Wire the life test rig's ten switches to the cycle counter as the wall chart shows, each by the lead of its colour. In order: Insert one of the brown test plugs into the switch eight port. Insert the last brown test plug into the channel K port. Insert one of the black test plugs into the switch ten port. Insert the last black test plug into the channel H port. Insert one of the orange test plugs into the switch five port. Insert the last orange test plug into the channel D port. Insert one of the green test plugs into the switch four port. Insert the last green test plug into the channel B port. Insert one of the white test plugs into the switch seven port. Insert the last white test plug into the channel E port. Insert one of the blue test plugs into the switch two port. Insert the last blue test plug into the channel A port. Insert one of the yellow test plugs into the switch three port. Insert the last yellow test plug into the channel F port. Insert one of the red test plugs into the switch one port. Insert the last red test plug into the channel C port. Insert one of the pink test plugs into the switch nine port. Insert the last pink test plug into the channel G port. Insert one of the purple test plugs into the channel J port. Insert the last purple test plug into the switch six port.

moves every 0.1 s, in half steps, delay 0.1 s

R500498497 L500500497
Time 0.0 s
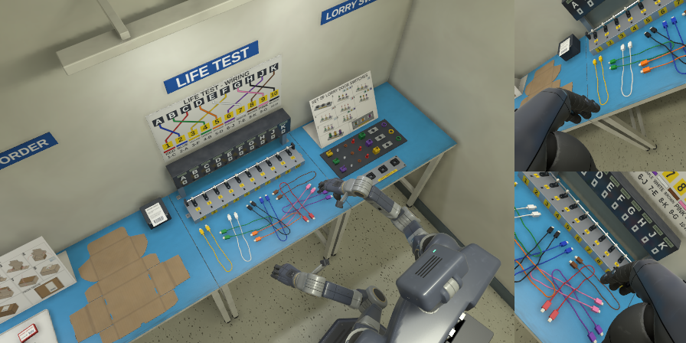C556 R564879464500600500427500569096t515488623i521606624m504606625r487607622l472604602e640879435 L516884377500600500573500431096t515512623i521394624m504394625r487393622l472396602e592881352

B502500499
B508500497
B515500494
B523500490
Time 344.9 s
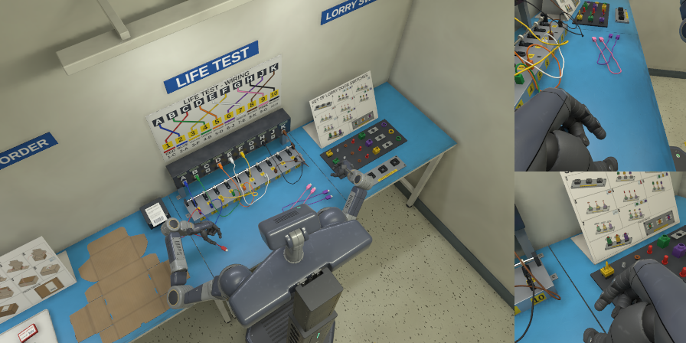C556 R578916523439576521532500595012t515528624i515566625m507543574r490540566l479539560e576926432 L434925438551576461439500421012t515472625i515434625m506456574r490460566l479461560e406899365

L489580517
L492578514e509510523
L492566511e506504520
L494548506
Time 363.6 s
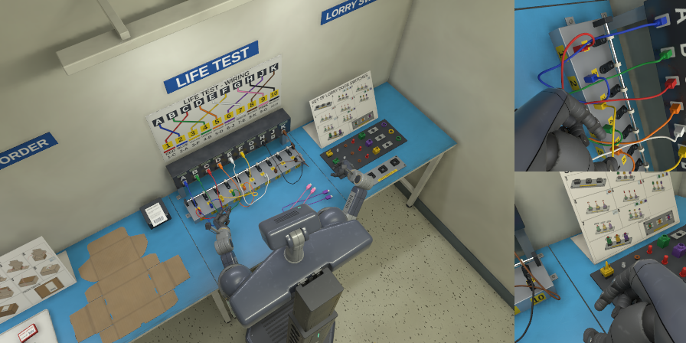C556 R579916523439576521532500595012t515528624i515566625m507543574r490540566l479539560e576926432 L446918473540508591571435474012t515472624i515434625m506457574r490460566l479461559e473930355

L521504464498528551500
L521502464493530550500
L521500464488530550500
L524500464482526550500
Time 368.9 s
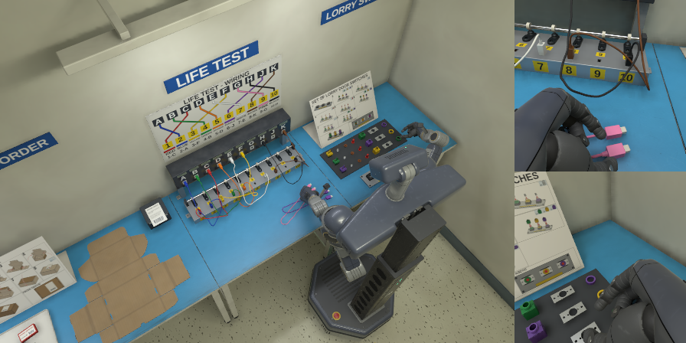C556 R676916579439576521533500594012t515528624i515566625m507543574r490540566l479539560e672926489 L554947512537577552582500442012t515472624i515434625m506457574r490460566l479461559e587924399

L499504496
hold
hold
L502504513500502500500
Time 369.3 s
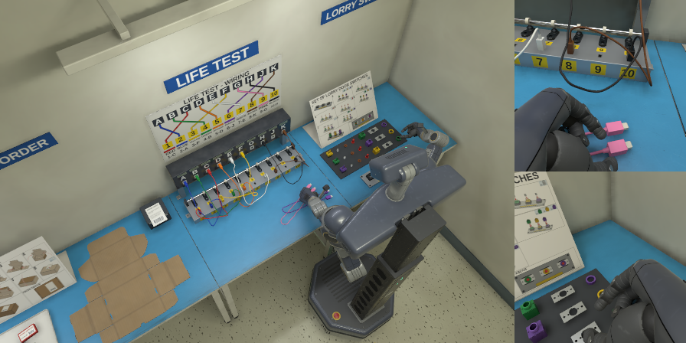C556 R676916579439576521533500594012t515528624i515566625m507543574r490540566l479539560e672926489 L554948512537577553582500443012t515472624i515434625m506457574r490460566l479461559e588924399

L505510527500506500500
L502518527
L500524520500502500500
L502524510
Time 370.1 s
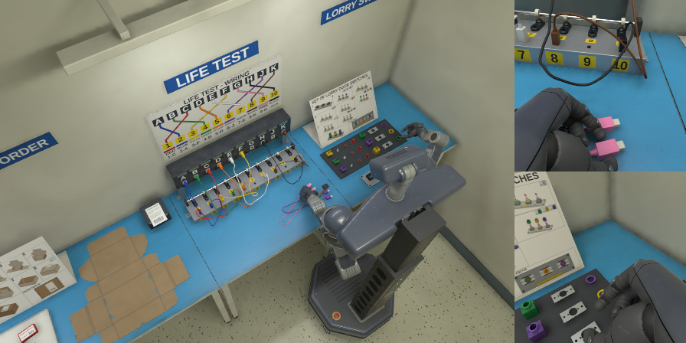C556 R676916579439576521533500594012t515528624i515566625m507543574r490540566l479539560e672926489 L555956518539577551580500440012t515472624i516435625m506456574r490460566l479461559e582926402

hold
hold
hold
L500498497497500503500
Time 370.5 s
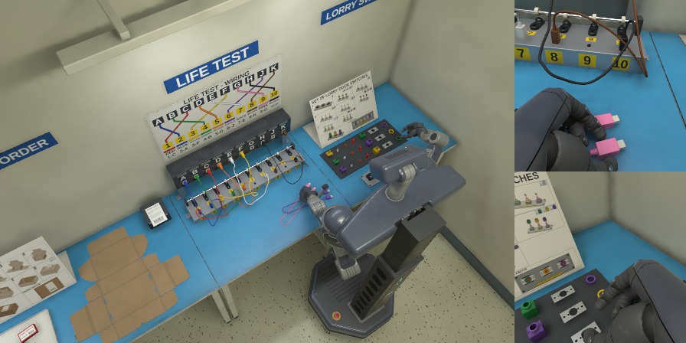C556 R676917579439576521533500594012t515528624i515566625m507543574r490540566l479539560e672926489 L555957518539577551580500440012t515472624i516435625m506456574r490460566l479461559e582926402

L500496497496500504500
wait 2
L500498497500500500500
hold
Lt500497500i500502500
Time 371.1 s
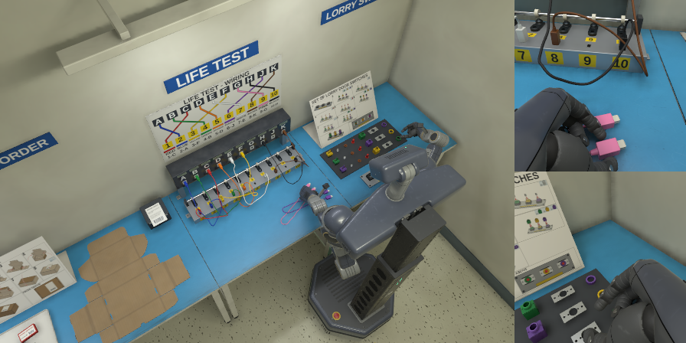C556 R676916579439576521533500594012t515528624i515566625m507543574r490540566l479539560e672926489 L555956518537579549580500440012t515472624i516435625m506456574r490460566l479461559e582926403

Lt500496500i500503500
hold
Lt500496500i500503500
Li500503500
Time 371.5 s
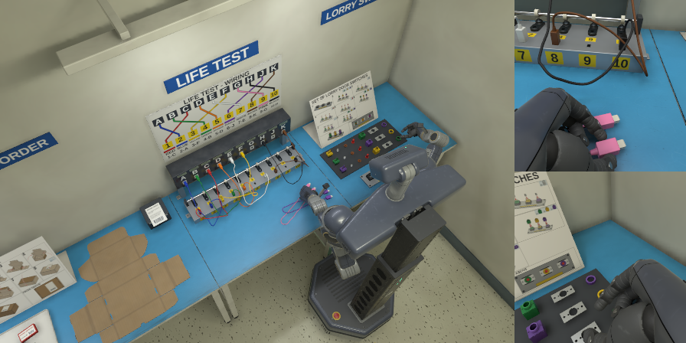C556 R676916579439576521533500594012t515528624i515566625m507543574r490540566l479539560e672926489 L555956518537579549580500440006t515468624i516437625m506456574r490460566l479461559e582926403

Lt500497500i500504500
Li500502499
Lt500491497i501508497m500500498r500500498l500500498
Lt501485495i502514495m500500497r500500497l501500497
Lt501484494i502515495
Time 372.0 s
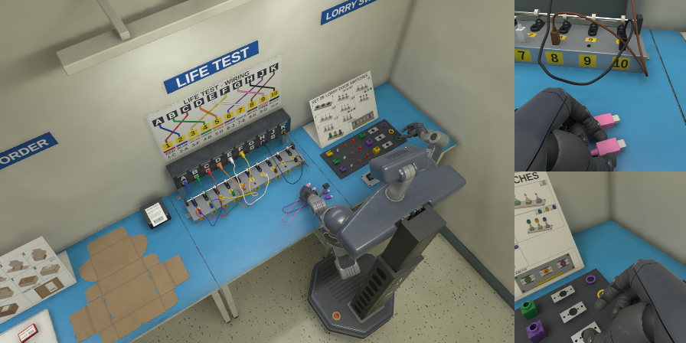C556 R676916579439576521533500594012t515528624i515566625m507543574r490540566l479539560e672926489 L555956518537579549580500440005t515467624i516439625m506456574r490460565l478461559e582926403

Lm500500497r500500497l501499497
Li503515495m500500497r500500497
Lm500500497l500500498
Lm500500497r500500497l500500498
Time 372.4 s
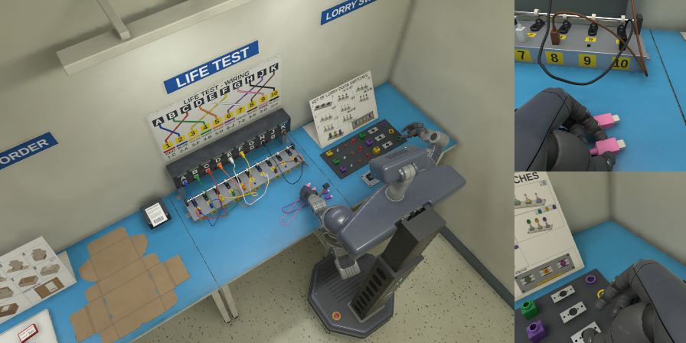C556 R676916579439576521533500594012t515528624i515566625m507543574r490540566l479539560e672926489 L555956518537579549580500440003t515466624i516439625m506456570r491460561l479460555e582926403

hold
L499496499m500500497r499499497l500499498
L499486499
L499470496t502486495m500500497l500499498
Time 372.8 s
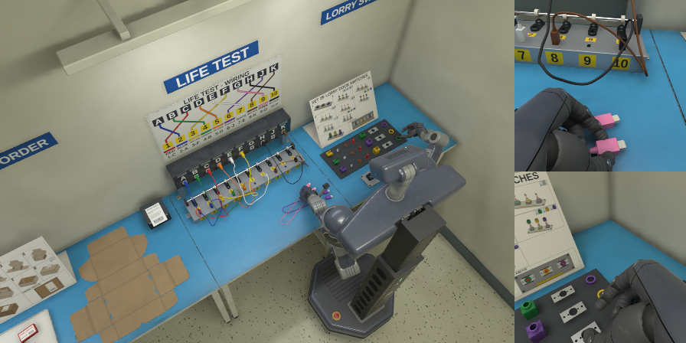C556 R676916579439576521533500594012t515528624i515566625m507543574r490540566l479539560e672926489 L555956518537579549580500440003t515466623i517439625m506456567r490460558l479460553e582926403

L493452490
L483440480500500497500m500499497r500499499l500499499
L464430459508504486500
L447424440520508474500
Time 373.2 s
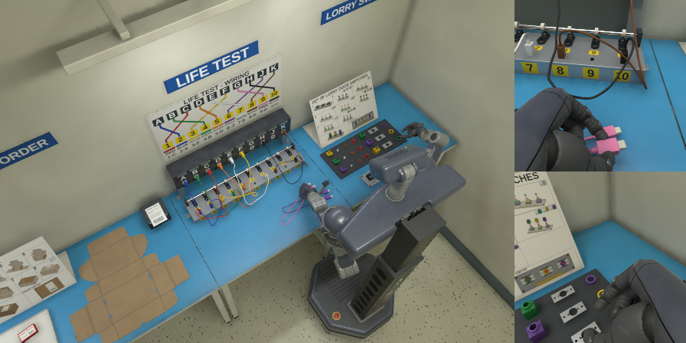C556 R676916579439576521533500594012t515528624i515566625m507543574r490540566l479539560e672926489 L553946516537578550580499440003t515466623i517439625m506456564r490459557l478459551e581927403

L443430433525512469500t503486495r500498499
L441438434528512466500
R499498499 L440442436529512462500
L440444436532514459500
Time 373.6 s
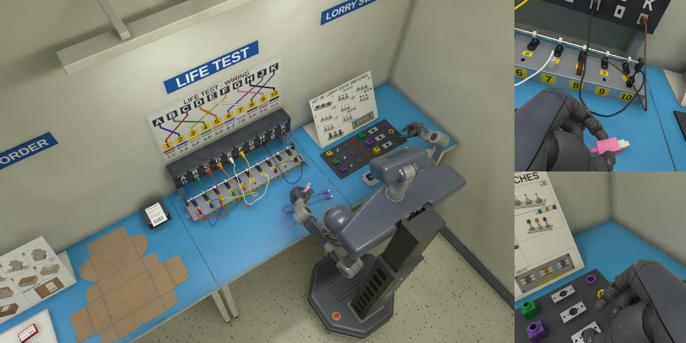C556 R676916579439576521533500594012t515528624i515566625m507543574r490540566l479539560e672926489 L541930503557558558575492434004t516466623i517439625m506455563r490457556l478458551e585926405

L441444437535516456500
L444440440535516456500
L450436445535516456500
L456434451535516456500
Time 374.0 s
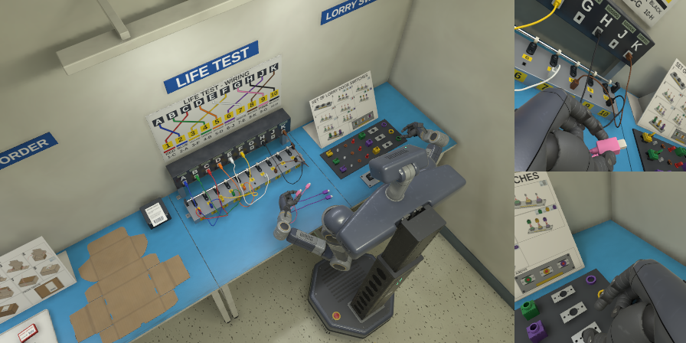C556 R676916579439576521533500594012t515528624i515566625m507543574r490540566l479539560e672926489 L530916490577522561564488424003t516466623i517439625m506455563r490457556l478458551e576929414

L460428455535516456500
L464422459533516454500
L467416465532514456500
L471406469534514457500
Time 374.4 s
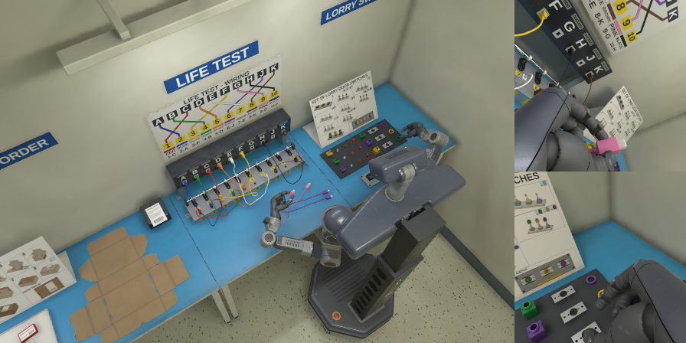C556 R676916579439576521533500594012t515528624i515566625m507543574r490540566l479539560e672926489 L521898480583479551550490414003t516466623i517439625m506455563r490457556l478458551e565930418

L474396472532514459500
L479390476529512462500
L483384478522510471500
L484380479514506483500
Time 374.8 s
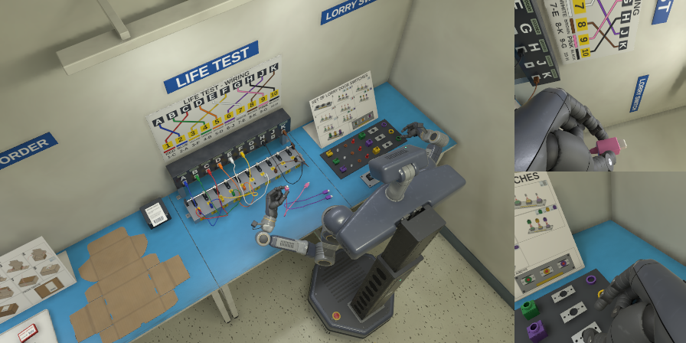C556 R676916579439576521533500594012t515528624i515566625m507543574r490540566l479539560e672926489 L515874474576444534539497408003t516466623i517439625m506455563r490457556l478458551e559930419

L484378482507502490500e441492503
L484376482
L487376482
L489376483
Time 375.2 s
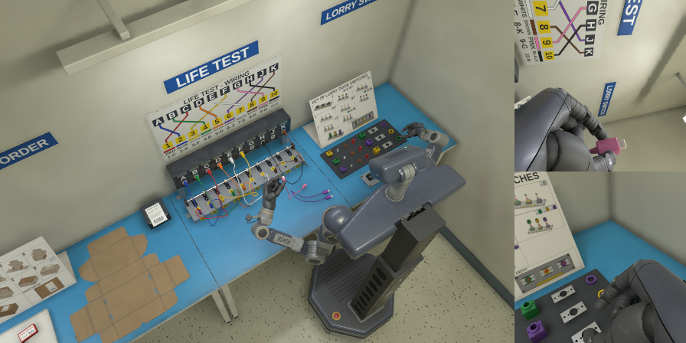C556 R676916579439576521533500594012t515528624i515566625m507543574r490540566l479539560e672926489 L511847469572436528536500407003t516466623i517439625m506455563r490457556l478458551e546928421

L489376486
L489376486
L490380485
L490388485
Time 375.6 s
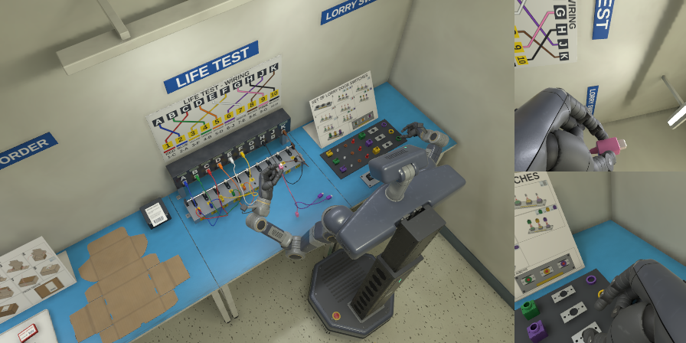C556 R676916579439576521533500594012t515528624i515566625m507543574r490540566l479539560e672926489 L508819467572436528536500407003t516466623i517439625m506455563r490457556l478458551e523919424

L493406487
L496430490
L499458493
L501484496
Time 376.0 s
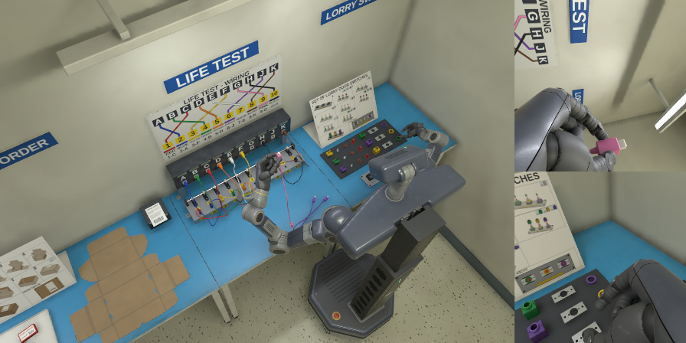C556 R676916579439576521533500594012t515528624i515566625m507543574r490540566l479539560e672926489 L506798464571436528536500407003t516466623i517439625m506455563r490457556l478458551e507905424

L500496497
hold
hold
hold
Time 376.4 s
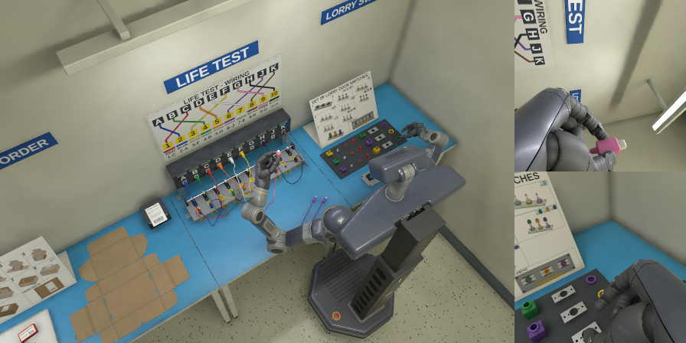C556 R676916579439576521533500594012t515528624i515566625m507543574r490540566l479539560e672926489 L506796464571435528536500407003t516466623i517439625m506455563r490457556l478458551e506903424

hold
L504502499
hold
hold
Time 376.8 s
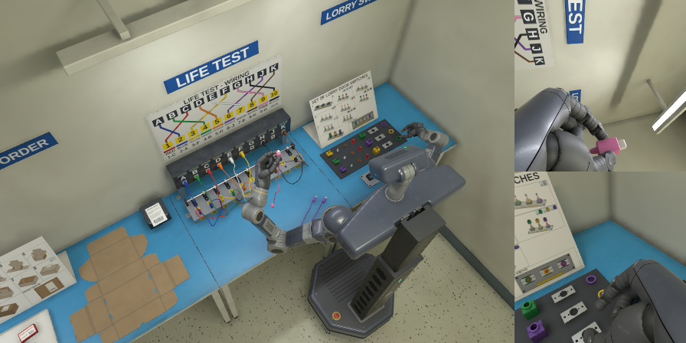C556 R676916579439576521533500594012t515528624i515566625m507543574r490540566l479539560e672926489 L506796464571435528536500407003t516466623i517439625m506455563r490457556l478458551e506904424

L501498499
hold
hold
hold
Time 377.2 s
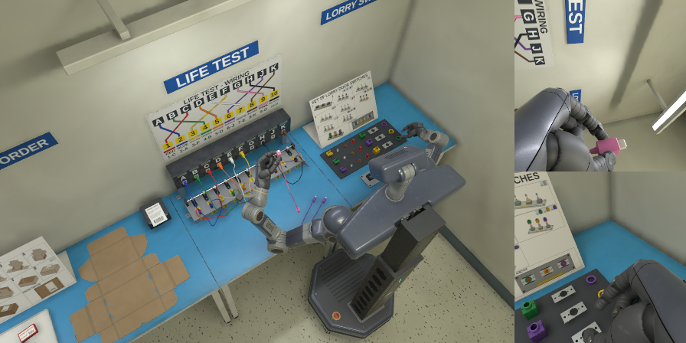C556 R676916579439576521533500594012t515528624i515566625m507543574r490540566l479539560e672926489 L506796464571435528536500407003t516466623i517439625m506455563r490457556l478458551e506904424

hold
Lt502486496i501516494
hold
hold
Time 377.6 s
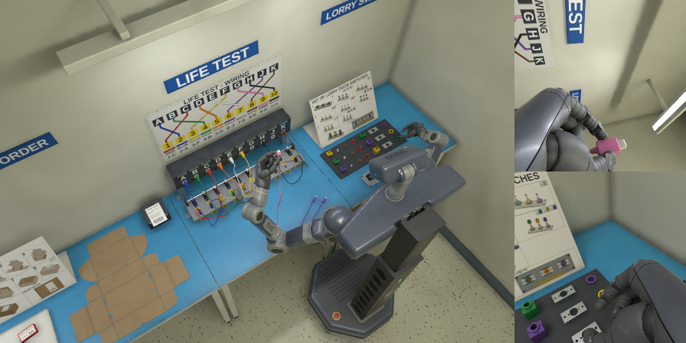C556 R676916579439576521533500594012t515528624i515566625m507543574r490540566l479539560e672926489 L506796464571435528536500407004t516466624i516439625m506455562r490457556l478458551e506904424

hold
hold
hold
hold
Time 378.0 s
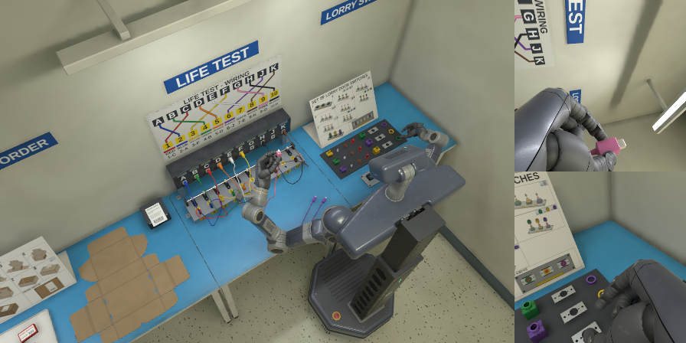C556 R676916579439576521533500594012t515528624i515566625m507543574r490540566l479539560e672926489 L506796464571435528536500407004t517466624i516439625m506455562r490457556l478458551e506904424

hold
hold
hold
hold
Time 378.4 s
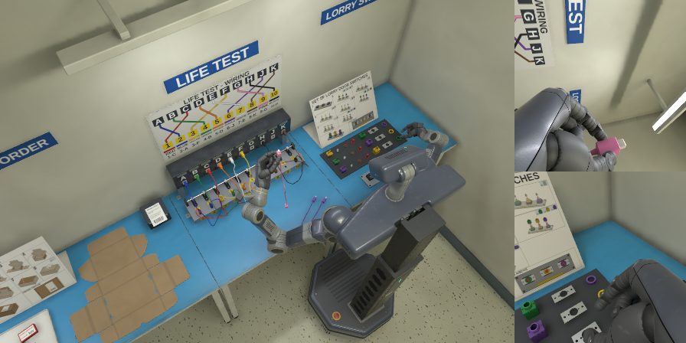C556 R676916579439576521533500594012t515528624i515566625m507543574r490540566l479539560e672926489 L506796464571435528536500407004t517466624i516439625m506455562r490457556l478458551e506904424

hold
hold
hold
hold
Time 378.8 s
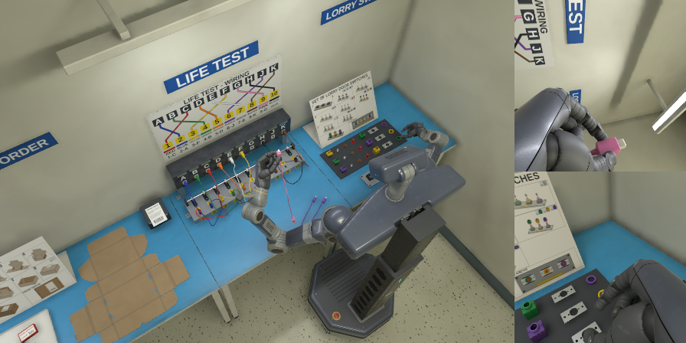C556 R676916579439576521533500594012t515528624i515566625m507543574r490540566l479539560e672926489 L506796464571435528536500407004t517466624i516439625m506455562r490457556l478458551e506904424

hold
hold
hold
Lt500486495i503516494
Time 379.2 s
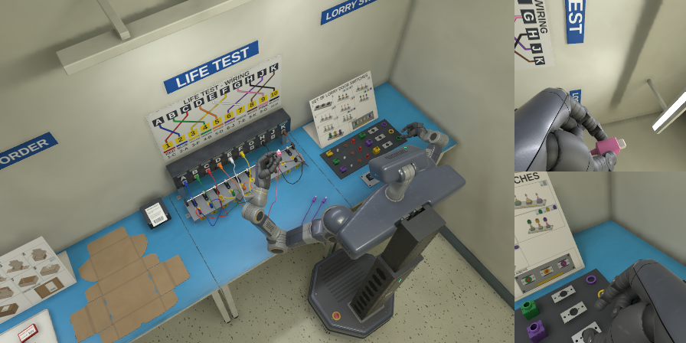C556 R676916579439576521533500594012t515528624i515566625m507543574r490540566l479539560e672926489 L506796464571435528536500407004t517466624i516439625m506455562r490457556l478458551e506904424

hold
hold
hold
hold
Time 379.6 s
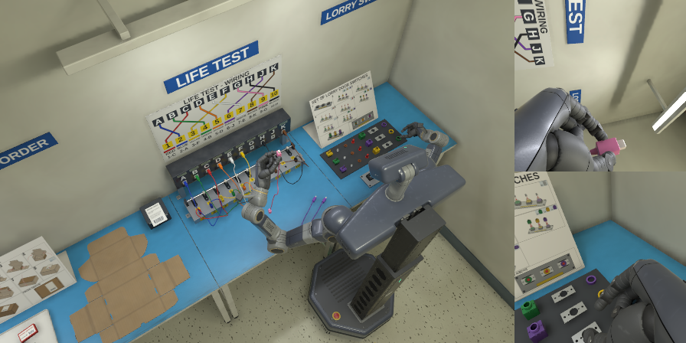C556 R676916579439576521533500594012t515528624i515566625m507543574r490540566l479539560e672926489 L506796464571435528536500407004t516466624i516440625m506455562r490457556l478458551e506904424

hold
hold
L479502510
L455512523
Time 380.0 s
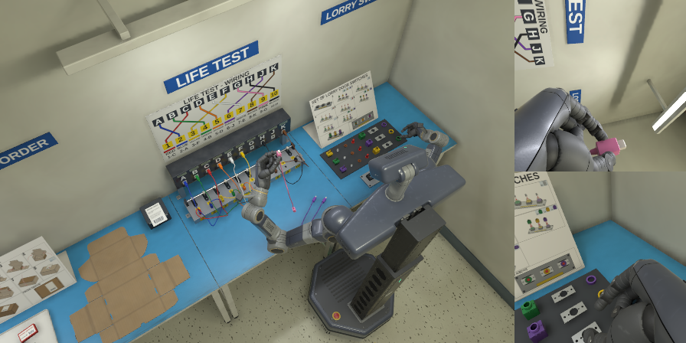C556 R676916579439576521533500594012t515528624i515566625m507543574r490540566l479539560e672926489 L506796464571435528536500407004t515466624i516440625m506455562r490457556l478458551e506904424

L441536526e507506507
L438564518e520522500
L458590495
L483608480500500503500
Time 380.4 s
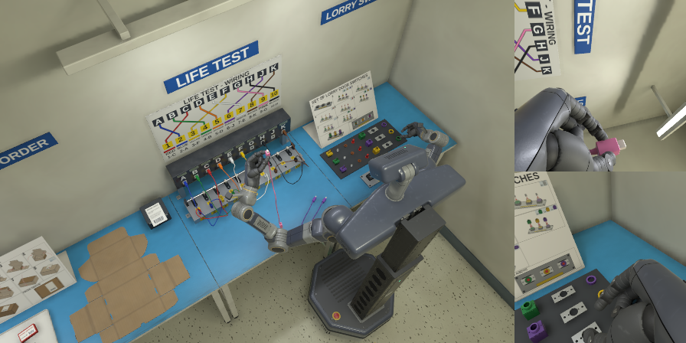C556 R676916579439576521533500594012t515528624i515566625m507543574r490540566l479539560e672926489 L494804470571435528536500407004t515466624i516440625m506455562r490457556l478458551e508905426

L497612489494500514500
L503608508489500528500
L512594537483500543500
L519578561481500551500
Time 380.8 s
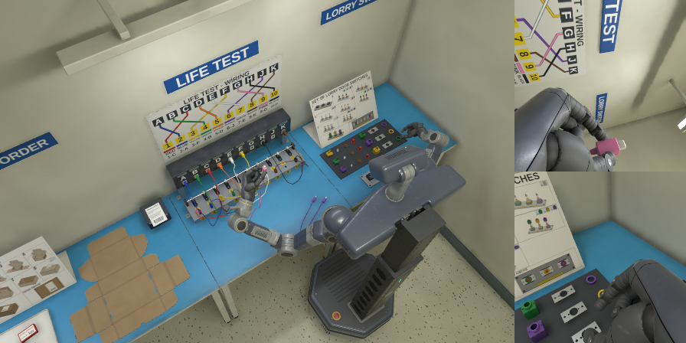C556 R676916579439576521533500594012t515528624i515566625m507543574r490540566l479539560e672926489 L492829469578444530536500407004t515466624i516440625m506455562r490457556l478458551e517914424

L522560572479500553500
L525544572478500554500
L526534570478500554500
L525530569479500553500e465464510
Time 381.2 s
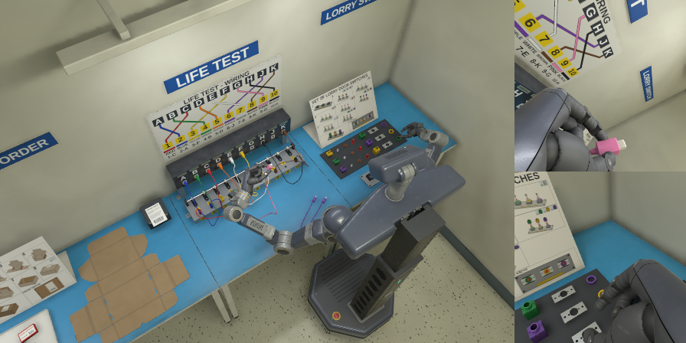C556 R676916579439576521533500594012t515528624i515566625m507543574r490540566l479539560e672926489 L497846484592484535536500407004t515466624i516440625m506455562r490457556l478458551e512910426

L525528566479498553500e466464509
L526530562479498553500e470464513
L527532561479500553500
L527534558479500553500
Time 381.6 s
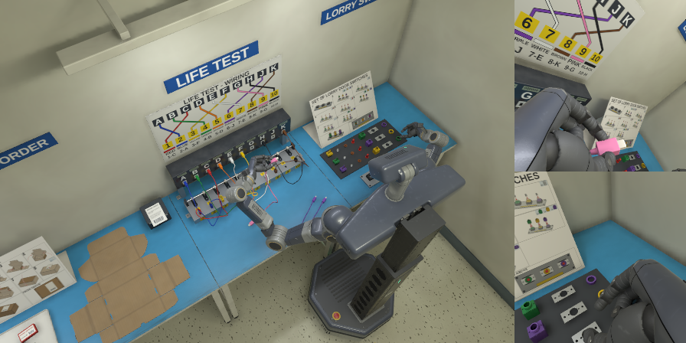C556 R676916579439576521533500594012t515528624i515566625m507543574r490540566l479539560e672926489 L502855499590527534536500407004t515466624i516440625m506455562r490457556l478458551e505902429

L527536552481498554500
L529540551481498554500
L529544548479498553500t502485495
L529546545478498551500
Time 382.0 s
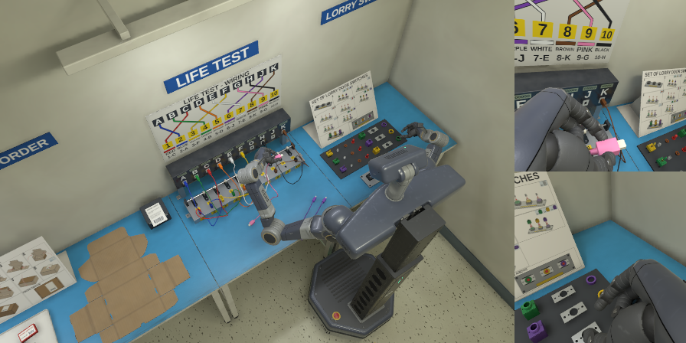C556 R676916579439576521533500594012t515528624i515566625m507543574r490540566l479539560e672926489 L508865512570566527536500407004t515466624i516440625m506455562r490457556l478458551e501895434

L530548541476496550500
L530552538475494551500e490468524
L530556538475494551500
L529558539476496550500
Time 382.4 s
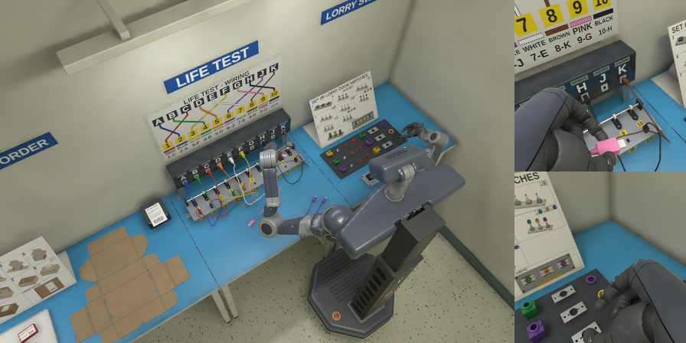C556 R676916579439576521533500594012t515528624i515566625m507543574r490540566l479539560e672926489 L513877521538592513539497408004t516466624i516440625m506455562r490457556l478458551e499889439

L529560539476496550500
L529562539475494551500
L527566538475494551500
L529570539476496550500e526474565
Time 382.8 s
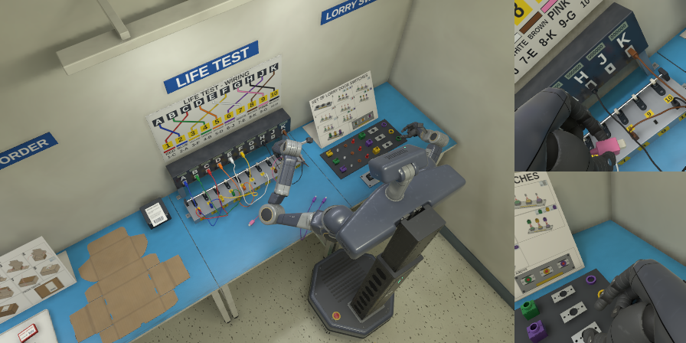C556 R676916579439576521533500594012t515528624i515566625m507543574r490540566l479539560e672926488 L518892530499600495543496410004t516466624i516440625m506455562r490457556l478458551e501883450

L529576539476496550500e537476570
L526582542475496551500e553486577
L522586552475496551500e572494581
L515586559478496548500e587498583
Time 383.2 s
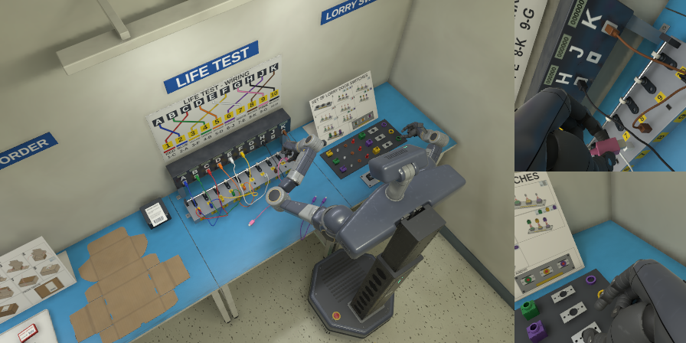C556 R676916579439576521533500594012t515528624i515566625m507543574r490540566l479539560e672926488 L523911540458587473548497413004t516466624i516440625m506455562r490457556l478458551e514878470

L502568561482496538500
L488548558488498530500
L482542555489498526500
L485554541492500517500
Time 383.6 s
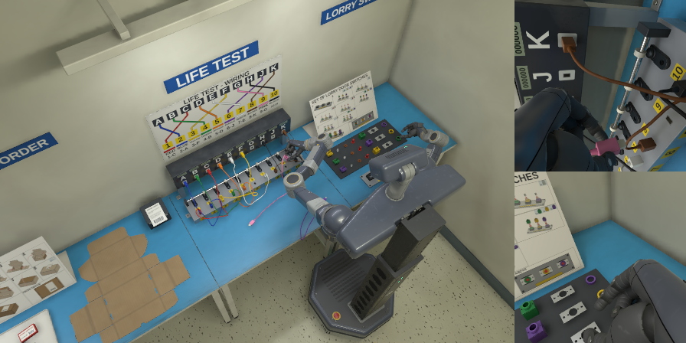C556 R676917579439576521533500594012t515528624i515566625m507543574r490540566l479539560e672926488 L522923552438568462551499414004t516466624i516440625m506455562r490457556l478458551e528877481

L490570524
L497566503500500500500
L504550487
L508532480
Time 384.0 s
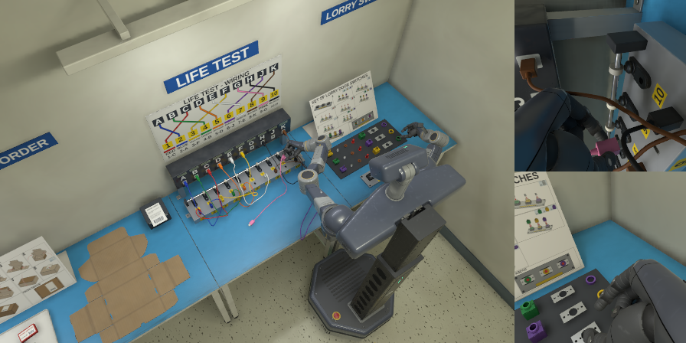C556 R676916579439576521533500594012t515528624i515566625m507543574r490540566l479539560e672926488 L520935559432561459552500415004t516466624i516440625m506455562r490457556l478458551e543881486

L510514479
L505504483
hold
hold
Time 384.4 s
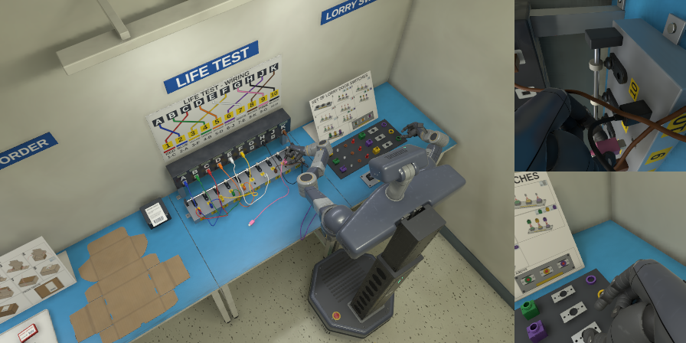C556 R676916579439576521533500594012t515528624i515566625m507543574r490540566l479539560e672926488 L522940555432561459552500414004t516466624i516440625m506455562r490457556l478458551e541884484

hold
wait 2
L499498496
hold
hold
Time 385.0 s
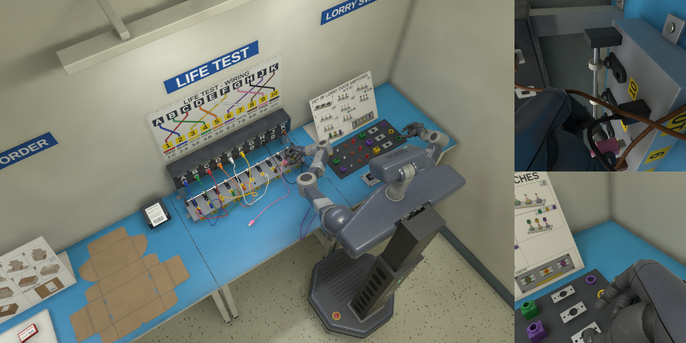C556 R676916579439576521533500594012t515528624i515566625m507543574r490540566l479539560e672926488 L522940555433562459552500414004t516466624i516440625m506455562r490457556l478458551e541884484

L496502496503500497500
L496506496504500496500
L497506494503500497500
L500506494
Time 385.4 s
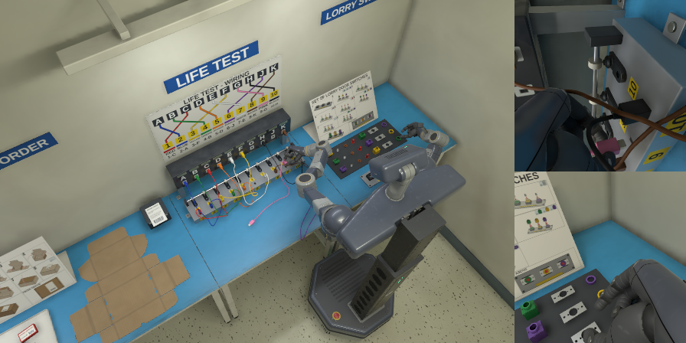C556 R676916579439576521533500594012t515528624i515566625m507543574r490540566l479539560e672926488 L521941555434563460552500415004t516466624i516440625m506455562r490457556l478458551e540885483

L500502497501500499500
hold
hold
hold
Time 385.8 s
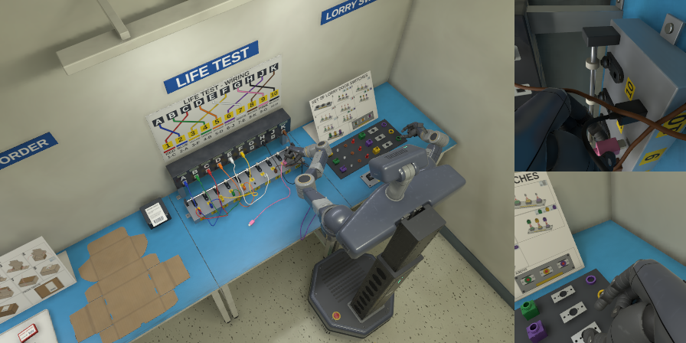C556 R676916579439576521533500594012t515528624i515566625m507543574r490540566l479539560e672926488 L521942555434564461552501414004t516466624i516440625m506455562r490457556l478458551e539885483

L500504497
L500508497499502501500
L500510494
L500510494501500501500
hold
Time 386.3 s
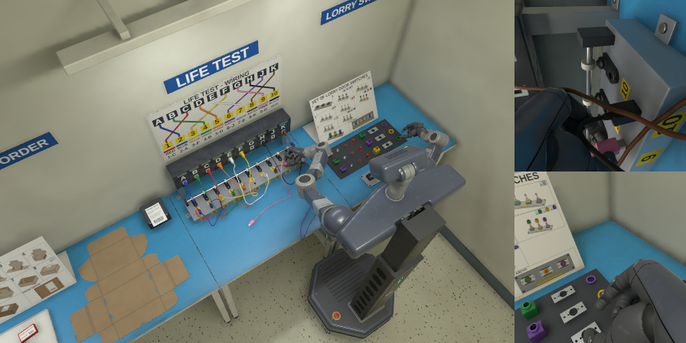C556 R676916579439576521533500594012t515528624i515566625m507543574r490540566l479539560e672926488 L521943555433564461551500414004t515466624i516440625m506455562r490457556l478458551e540886483

hold
L499504496
hold
hold
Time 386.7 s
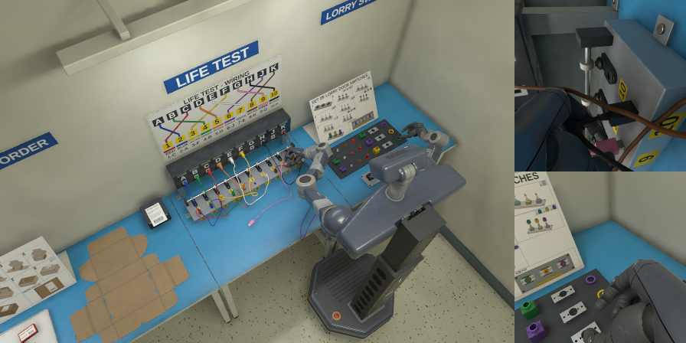C556 R676916579439576521533500594012t515528624i515566625m507543574r490540566l479539560e672926488 L522943555433564461551501414004t515466624i516440625m506455562r490457556l478458551e540886483

L499508493503500500500
L500514492506500503500
hold
hold
